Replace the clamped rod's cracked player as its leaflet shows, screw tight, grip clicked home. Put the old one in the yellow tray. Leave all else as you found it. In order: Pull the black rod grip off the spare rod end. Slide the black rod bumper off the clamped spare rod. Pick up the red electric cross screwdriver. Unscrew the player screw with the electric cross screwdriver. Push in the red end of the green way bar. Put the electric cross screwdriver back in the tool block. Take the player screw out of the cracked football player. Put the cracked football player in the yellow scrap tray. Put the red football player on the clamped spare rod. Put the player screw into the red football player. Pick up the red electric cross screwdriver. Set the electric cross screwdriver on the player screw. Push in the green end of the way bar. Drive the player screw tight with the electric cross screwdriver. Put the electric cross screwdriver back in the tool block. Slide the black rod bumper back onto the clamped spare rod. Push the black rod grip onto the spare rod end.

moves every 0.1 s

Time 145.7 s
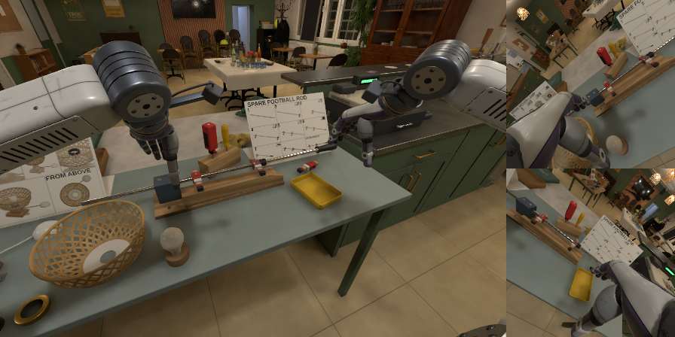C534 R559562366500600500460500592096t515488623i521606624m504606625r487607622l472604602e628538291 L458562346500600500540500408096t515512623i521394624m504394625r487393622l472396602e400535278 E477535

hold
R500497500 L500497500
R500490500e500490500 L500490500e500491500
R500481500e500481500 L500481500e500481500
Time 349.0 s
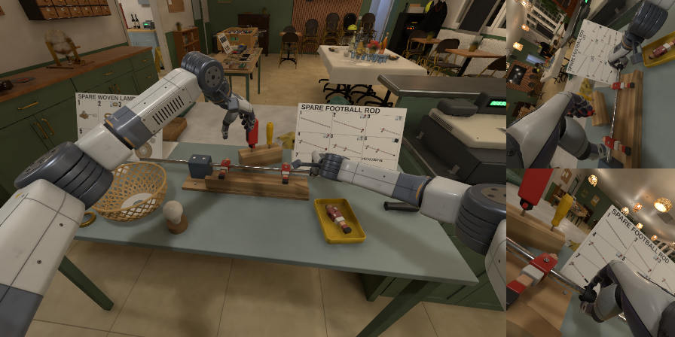C538 R555626413503594534510465593014t515526625i515565626m507545563r489543556l478542550e600567308 L488576398484597520421500438068t516495625i521412625m505412626r488411622l473410609e424557318 E502538

R447500507e465504516
R459501505e471504513
R470500504
R485500502
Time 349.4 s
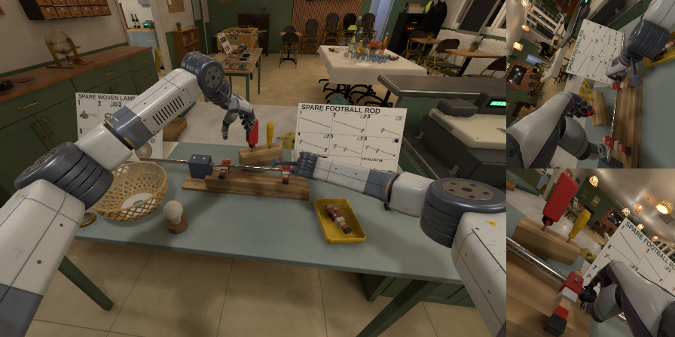C538 R540626415503594534510466593014t515526625i515565626m507545563r489543556l478542550e589568313 L488576398484597520421500438068t516495625i521412625m505412626r488411622l473410609e424557318 E502538

R491500501t502512497i502489497
Rt501504499i501496499
Rt500499500i500501500
Rt500497500i500503500
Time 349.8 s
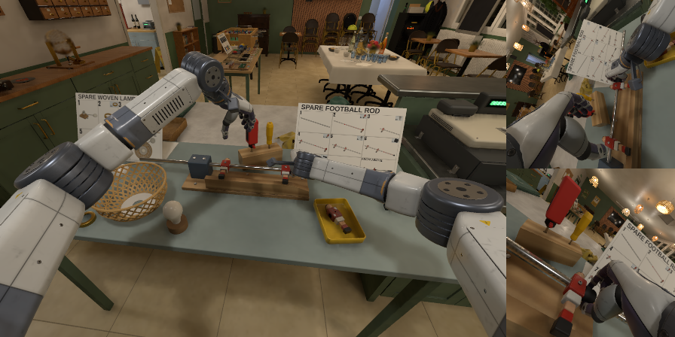C538 R539626415503594534510465593016t515524625i515566626m507545563r489543556l478542550e587569313 L488576398484597520421500438068t516495625i521412625m505412626r488411622l473410609e424557318 E502538

Rt500495500i500505500
Rt500488499i500513499m500499505r500498504l501498504
Rt500493500i500510500m500498507l500499503
Rm499499508r500498507l501498506
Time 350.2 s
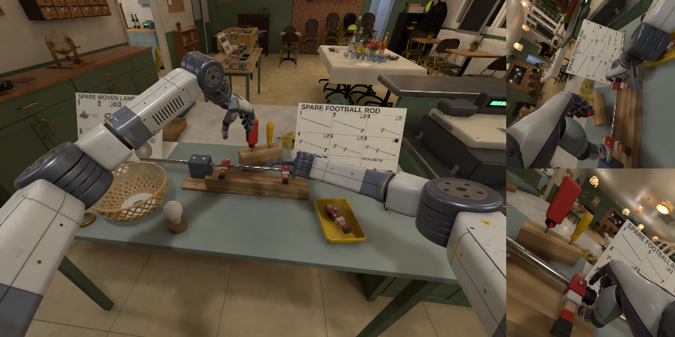C538 R539627415503594534510465593030t515515624i515578626m507543568r490541559l478541553e587569313 L488576398484597520421500438068t516495625i521412625m505412626r488411622l473410609e424557318 E502538

Ri500501500m499500506r500499504l500499503
Rt500501500i500499500m500501504l500500502
Rr500500502l500500502
hold
Rm500500501r500500502
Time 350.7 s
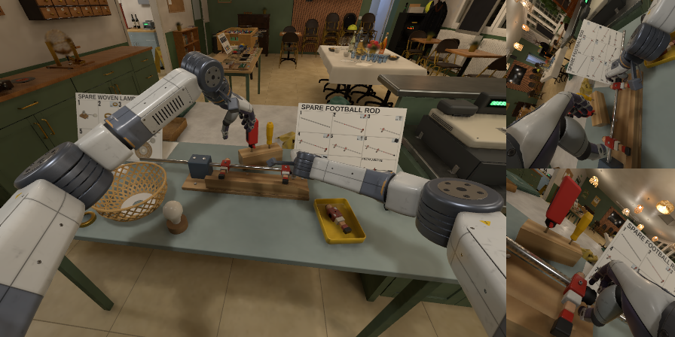C538 R539627415503594534510465593030t515516624i515577626m507544573r490541563l478540557e587569313 L488576398484597520421500438068t516495625i521412625m505412626r488411622l473410609e424557318 E502538

Rr500500502l501500501
Rl501500501
hold
R501496500l500500501
R502490500
R507483498
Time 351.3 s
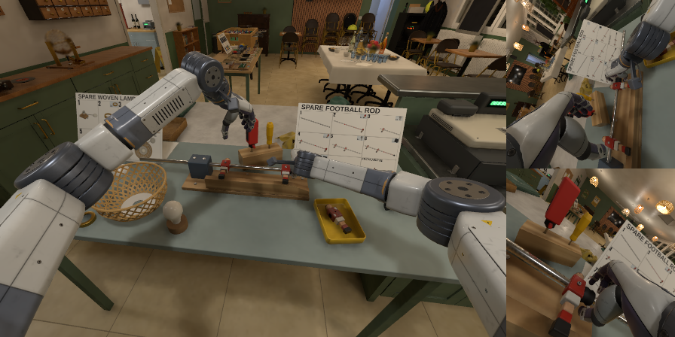C538 R539626415503594534510465593029t515516624i515577626m507544574r490541566l478539559e588568313 L488576398484597520421500438068t516495625i521412625m505412626r488411622l473410609e424557318 E502538

R515479495499500500500
R528481490497500500500
R540487485496500500500e534484486
R550492481495500501500
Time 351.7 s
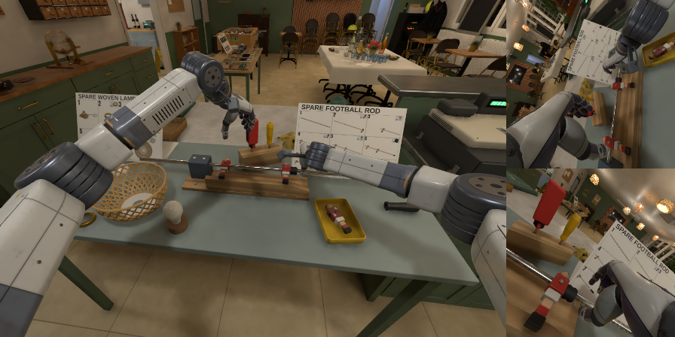C538 R549618412503595532510468594029t515516624i515577626m507544574r490541566l478539559e597563310 L488576398484597520421500438068t516495625i521412625m505412626r488411622l473410609e424557318 E502538

R556497478494500501500
R559499477494500501500
R559500477494500500500e538490471
R559499478494500500500e535489470 L500500500
